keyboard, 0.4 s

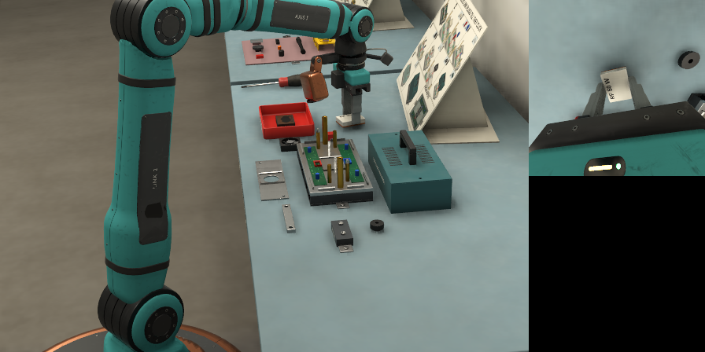R 166 757 1883, 0 100 0, 32 0 -95, 41. Base. Camera 782, -2 43 90, 100 5 0

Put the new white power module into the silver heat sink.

> a11 r42 s45 e15 x10
